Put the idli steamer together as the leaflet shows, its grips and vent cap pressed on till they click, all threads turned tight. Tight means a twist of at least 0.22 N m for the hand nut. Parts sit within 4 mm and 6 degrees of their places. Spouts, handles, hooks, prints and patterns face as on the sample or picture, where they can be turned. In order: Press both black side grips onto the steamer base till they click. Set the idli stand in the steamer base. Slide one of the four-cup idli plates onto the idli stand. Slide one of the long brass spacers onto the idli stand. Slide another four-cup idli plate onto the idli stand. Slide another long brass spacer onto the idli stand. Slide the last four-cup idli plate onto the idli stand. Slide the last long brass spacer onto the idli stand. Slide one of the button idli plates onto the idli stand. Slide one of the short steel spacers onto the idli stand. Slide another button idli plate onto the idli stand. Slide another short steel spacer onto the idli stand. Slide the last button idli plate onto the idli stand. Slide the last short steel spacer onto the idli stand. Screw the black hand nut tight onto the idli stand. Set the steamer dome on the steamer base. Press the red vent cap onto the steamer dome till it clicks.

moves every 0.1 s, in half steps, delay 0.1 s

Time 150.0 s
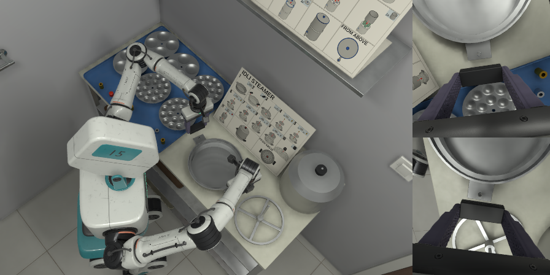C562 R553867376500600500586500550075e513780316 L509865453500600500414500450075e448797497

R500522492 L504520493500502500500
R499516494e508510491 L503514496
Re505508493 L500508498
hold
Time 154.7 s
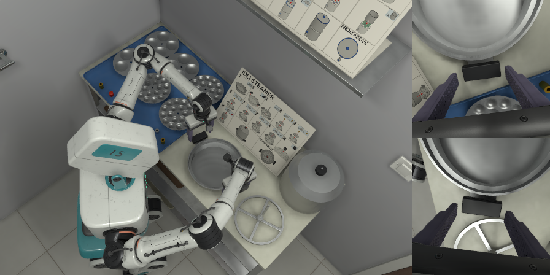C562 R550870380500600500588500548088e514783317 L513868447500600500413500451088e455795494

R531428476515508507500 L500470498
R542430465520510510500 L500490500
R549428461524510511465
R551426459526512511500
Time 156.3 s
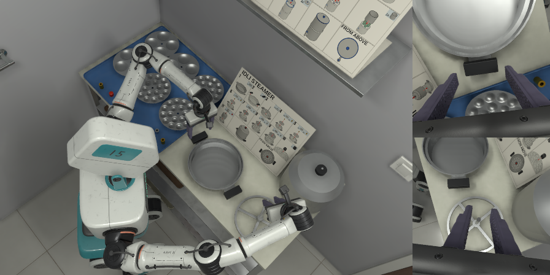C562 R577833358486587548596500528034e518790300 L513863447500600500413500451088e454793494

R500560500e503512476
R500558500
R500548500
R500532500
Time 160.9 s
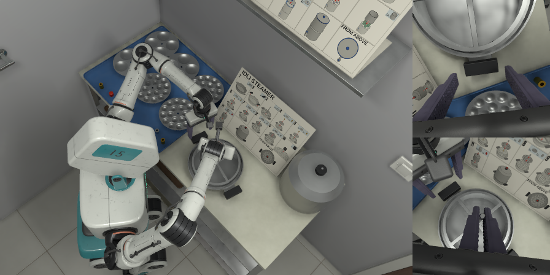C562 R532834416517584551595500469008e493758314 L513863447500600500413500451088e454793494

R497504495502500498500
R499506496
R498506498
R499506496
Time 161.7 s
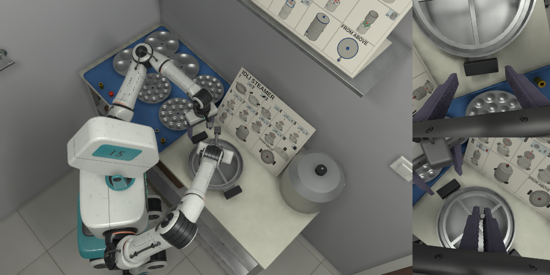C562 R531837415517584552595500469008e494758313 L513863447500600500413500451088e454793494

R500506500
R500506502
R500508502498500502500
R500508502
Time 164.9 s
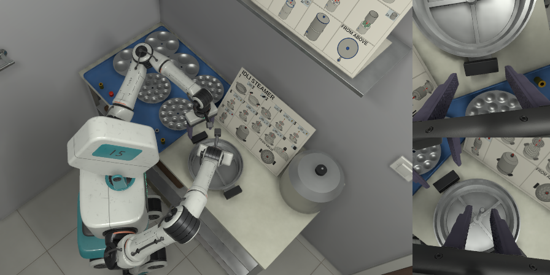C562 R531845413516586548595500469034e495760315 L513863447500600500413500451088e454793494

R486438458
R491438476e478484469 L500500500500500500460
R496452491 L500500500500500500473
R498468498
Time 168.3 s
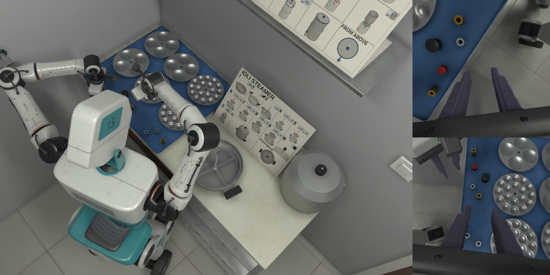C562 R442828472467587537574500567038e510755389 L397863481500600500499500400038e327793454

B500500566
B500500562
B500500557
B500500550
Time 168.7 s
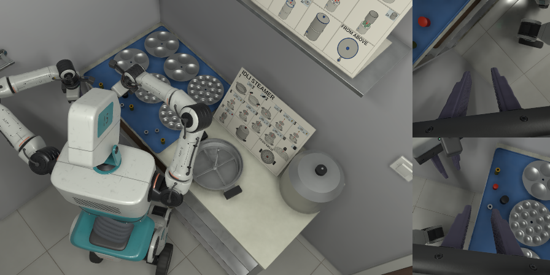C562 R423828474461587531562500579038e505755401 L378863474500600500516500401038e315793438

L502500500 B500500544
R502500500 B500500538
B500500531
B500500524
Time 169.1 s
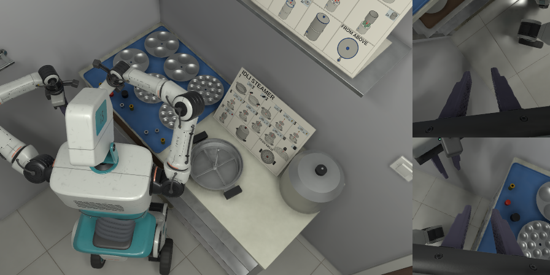C562 R409828472457587525551500586038e499755412 L364863467500600500529500404038e306793422

B500500517
R502500500500502500500 L502500502 B500500510
hold
hold
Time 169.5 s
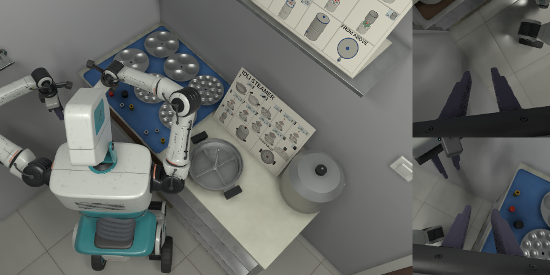C562 R404828471456587524548500588038e496755416 L359863464500600500533500406038e303793415

R502496504500508502500 L504496504502492496500
R504490508498516506500 L508490508504482490500
R508488512498522508500e506494490 L512486514506474486500
R512488518498526508500e510498492 L516486520508470484500
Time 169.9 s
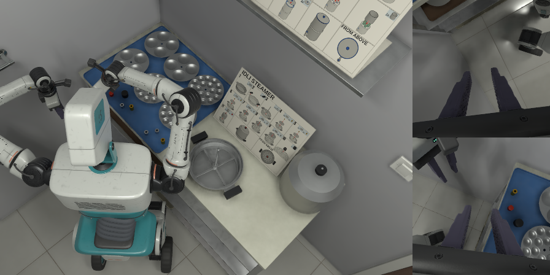C562 R405826473456585528557503582038e497753414 L361861466506600503544500410038e301794414

R516488526498528510500e510500496 L521486528508468482500
R515492534498528510500e510504502 L521488534508468482500
R519498540498528508500e508506510 L525490544508468482500
R523502548498530508500e508508512 L529494553508468482500
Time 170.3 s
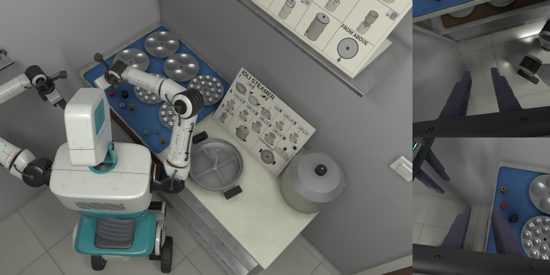C562 R408824479456583535571508570038e498754414 L365858473516598511563499422038e301795413

R527508559498530510500e502508512 L533498563508468482500
R529516565498528510500e496508512 L537500571508468482500
R533524573498528510500e498514522 L541502579508468482500
R537528579498530510500e501522532 L542504587510468482500
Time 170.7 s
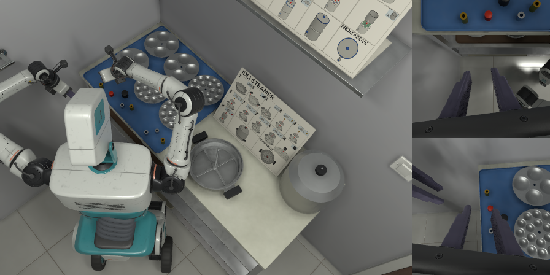C562 R415828494459581543585516550038e499757418 L374858489526594523581492442038e305794419

R538538587498528510500 L544508595510468482500
R540544591498526508500e495534542 L546512599508468484500
R540550591498526508500e503548552 L546514601508470484500
R540552589500526508500e513562558 L546514599508474484500
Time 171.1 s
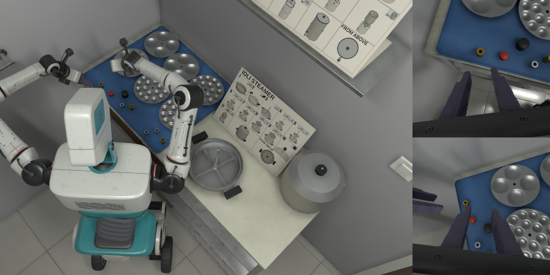C562 R423836512463579549592522533038e499762425 L383860508530589534590485460038e312793428

R538556589500522506500e511566554 L544516599508476486500
R538556587500520506500e503570554 L542518597508476488500
R536560585500520506500 L542520595508478488500
R536562585500520506500 L540520593508480488500
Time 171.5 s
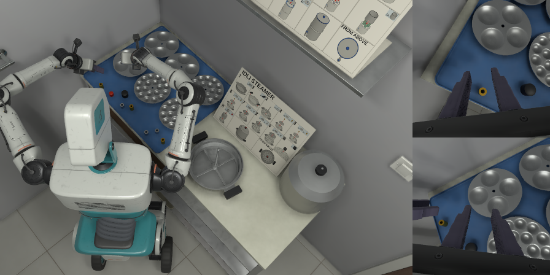C562 R432848531468578553595528517038e501777438 L393864530531584544594477477038e324796440

R534564583500518506500 L540520593506480490500
R534562581500516506500 L538520591506480490500
R533560579500516506500 L538520585506482490500
R529554571500514504500 L533518579506484492500
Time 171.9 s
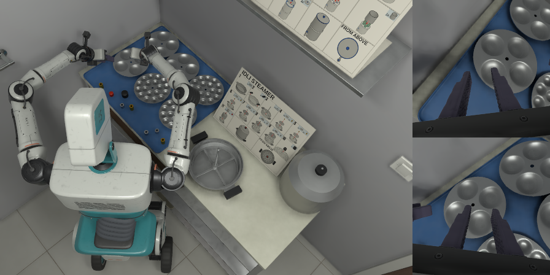C562 R441864551472578557595533502038e495798449 L402869552531579552595469491038e345806452

R519542552500510504500 L525514560506488494500
R513526536502508502500 L517508538504492496500
R506510518 L506504518
hold
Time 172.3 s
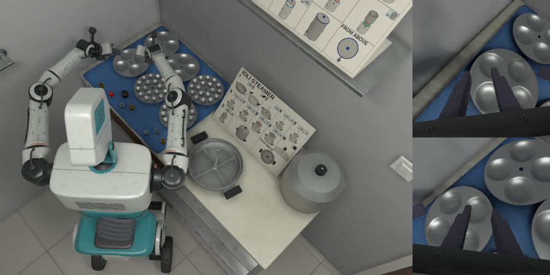C562 R444871560474577558594534496038e489807451 L406871561530577556594466497038e355811455

L500500502
hold
hold
R504516500500494500500 L498516494500494500500
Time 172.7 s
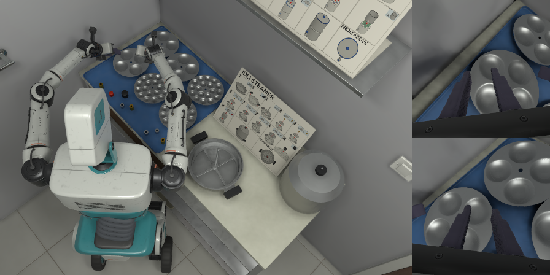C562 R444871560474577559594534496038e489808451 L406871562530577556594466497038e356812455

R506534498500490500500 L494534488500490500500
R504544498500492500500 L496542492500492500500
R500542500 L498542496
R498532502 L502532498
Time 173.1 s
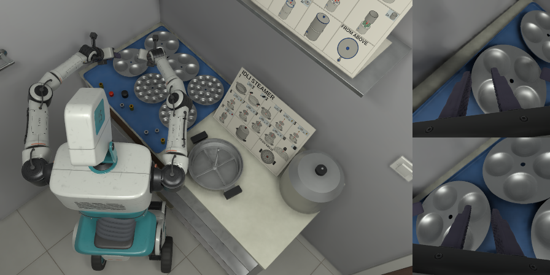C562 R445878560471577557594534501038e490812452 L406878560527577558594466502038e354812455

R496520500 L504520500
R492510498 L508510500
R488502500 L512502500
R486500500 L514498500
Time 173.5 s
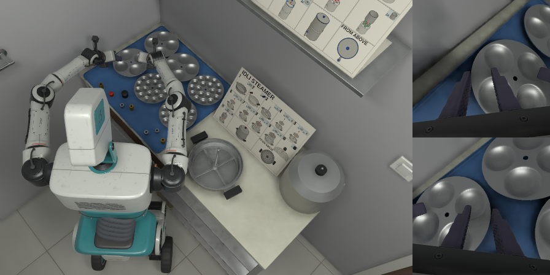C562 R444882560472577557594534501038e489816452 L407882560527577558594466502038e356815455

R484500498 L516498500
R482498498 L518498498
hold
hold
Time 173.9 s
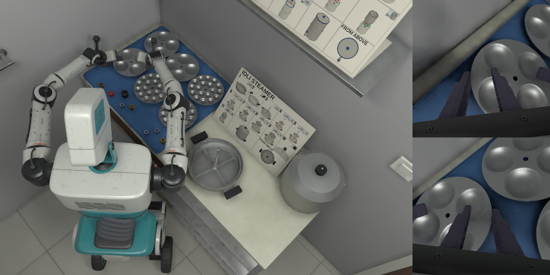C562 R443882560473577558595533500039e487816452 L407882560525578558595467503038e357815455

hold
R482472494 L516470498
R480442490 L514440494
R473426467500500504500 L506424474500506496500e466446487
R463430443498504504500 L497426454500510496500e440434477
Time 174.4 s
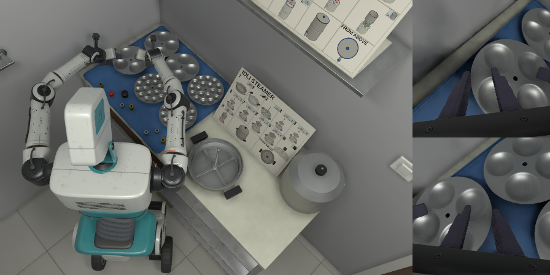C562 R443876560473577558595532500039e488811452 L407877560525578558595468503038e356811455

R455434423498508504500e534408475 L489430438500512496500
R452438413500510504500e535420471 L485436428500514496500
R452440409500510506500e525426468 L485440426500516496500
R450440409498508506500 L485440424500516494500
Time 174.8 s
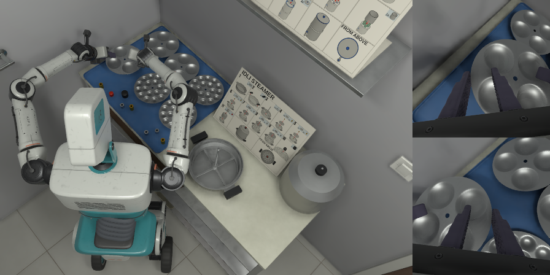C562 R437861543479577560594532492039e497787445 L401861546529578556595468495038e336795446

R450440409498508504500 L485438424500516494500
R452442409500508504500 L483438424498514496500
R452442409500508504500 L483438424498514496500
R454442409498508504500 L485438424500516496500
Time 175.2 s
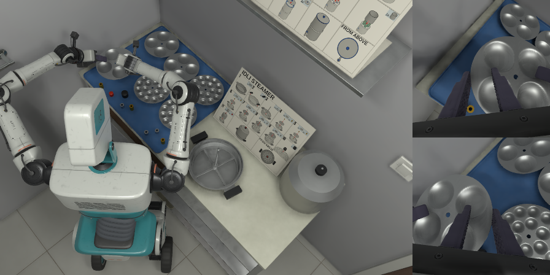C562 R429848524484577562593533484039e494771435 L394848530535577553594468486038e321790435

R452442409498508502500 L483438424500516496500
R450444411498508502500 L483440424498514496500
R454446417500508504500 L485442428498514496500
R457450423500506504500e475462454 L489446434500514496500
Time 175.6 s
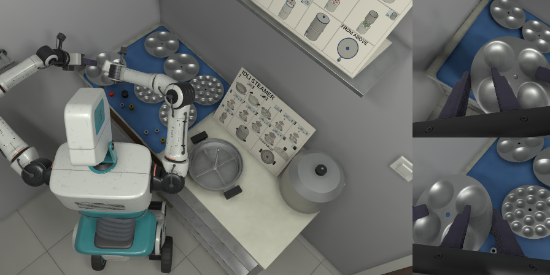C562 R423837507489577563591533476039e491762427 L388837516539577550592467479039e313789426

R463462441498504504500 L495458448500512496500e477496466
R471474459498502504500 L501472464498508496500
R478488482 L508484480
R484496494 L512494490
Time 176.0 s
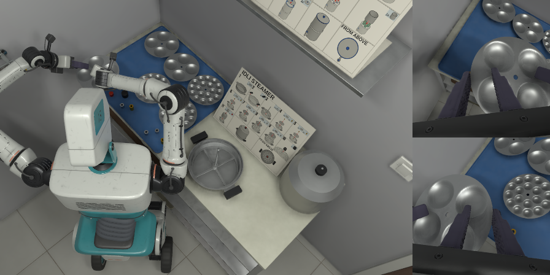C562 R418829495493577563589533470039e486756419 L384829506542577547591467473039e307788418

L514496494500504496500
hold
hold
hold
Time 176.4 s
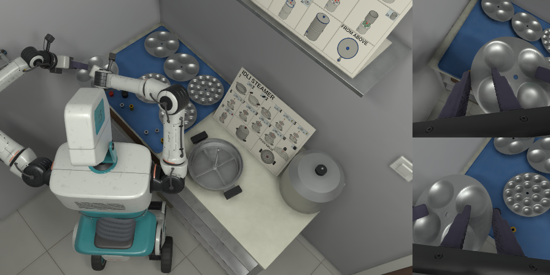C562 R417828494493577563589533470039e486755418 L384829505542578547590467472039e306788418

L516496496
B500500497
B500500494
B500500491
B500500489
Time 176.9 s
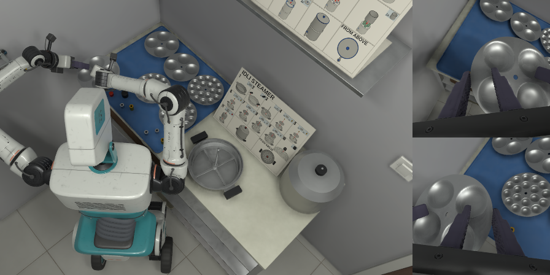C562 R419828494494577563589533468039e487755418 L386829505543578546590467471039e307788419

R486498500 B500500487
B500500486
B500500485
B500500484
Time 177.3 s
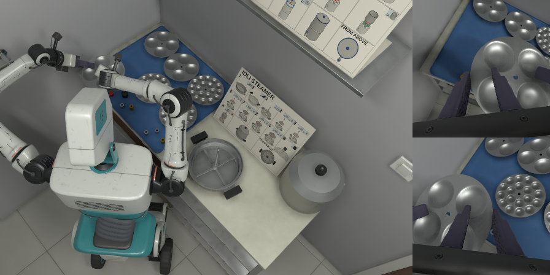C562 R424828494497577563588533465039e489755415 L391829507545578544589468468039e309788423

B500500483
B500500484
B500500485
B500500485
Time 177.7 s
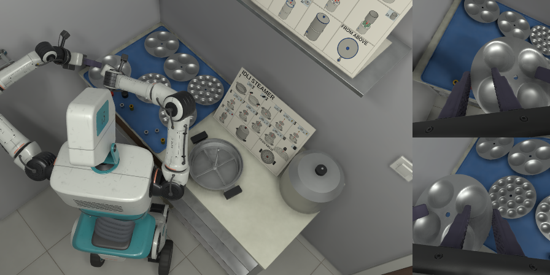C562 R432828494500577563586533460039e492755411 L399829509547578542587468463039e313788430

B500500486
B500500488
B500500490
B500500492
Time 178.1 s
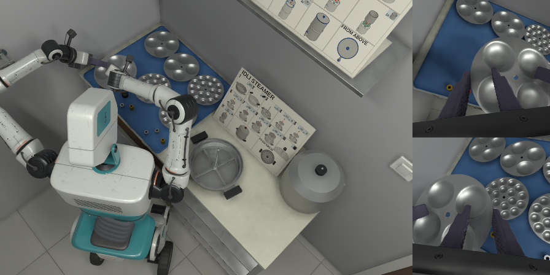C562 R436828494502577563584533457039e493755409 L405829510548578540586468460039e315788434

B500500495
B500500497
hold
B500500498
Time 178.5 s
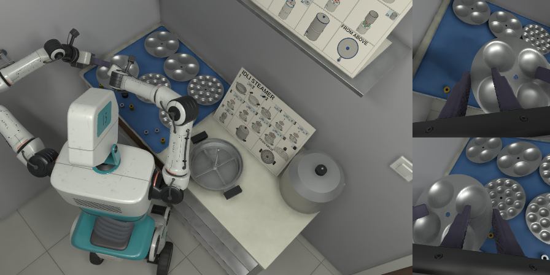C562 R438828494503577563583533456039e494755408 L407829510549578540585468458039e316788436

B500500496
B500500494
B500500492
B500500490
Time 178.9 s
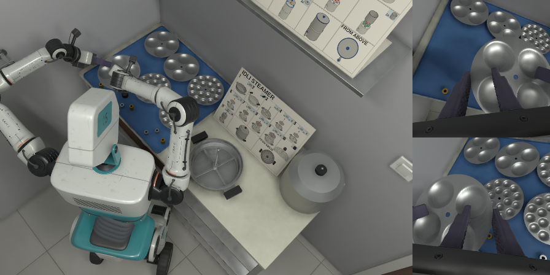C562 R440828493504577563583533455039e495755407 L409829510550578539584468457039e317788437

B500500488
B500500487
B500500486
B500500485
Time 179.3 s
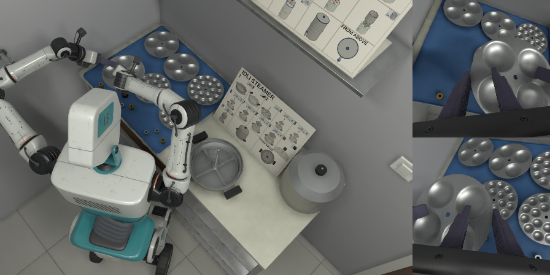C562 R445828493506577563581533451039e496755405 L414829511551578537583468454039e320788441

B500500484
B500500483
B500500483
B500500483
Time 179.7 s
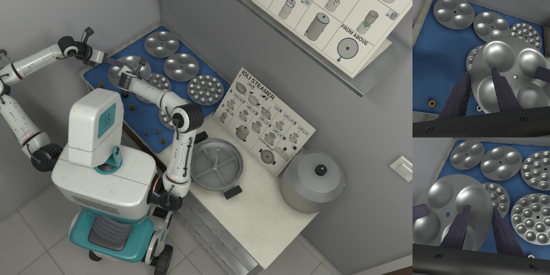C562 R451828492510577563579533447039e498755401 L422829511553578534580468450039e324788446

B500500484
B500500485
B500500485
B500500486
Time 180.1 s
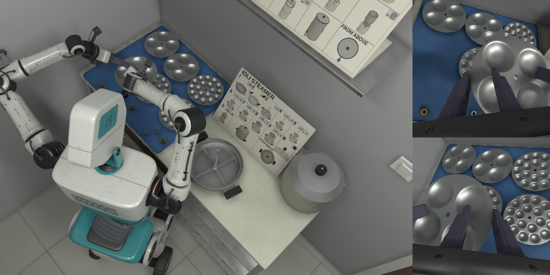C562 R458828490513577562575533443039e500755397 L430829511555578531577468446039e329788452

B500500488
B500500490
B500500491
B500500493
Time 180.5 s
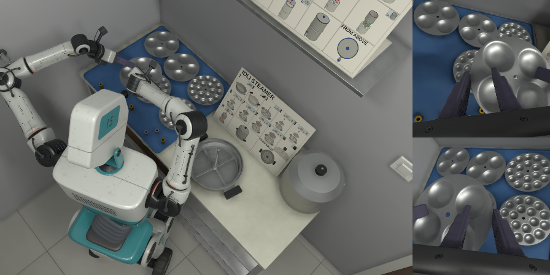C562 R462828489515577562574533441039e501755395 L434829511556578530576468443039e331788455

B500500495
hold
B500500499
B500500498
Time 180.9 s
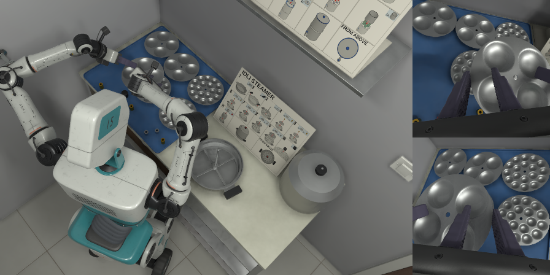C562 R464828488516577561573533440039e502755393 L436829511556578529575468442039e333788456

B500500496
B500500493
B500500491
B500500489
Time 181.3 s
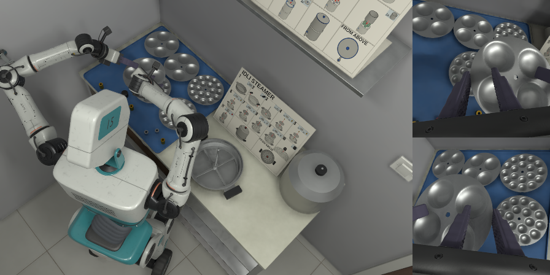C562 R466828488517577561572533439039e502755393 L438829510556578528574468441039e334788457

B500500488
B500500486
B500500485
B500500484
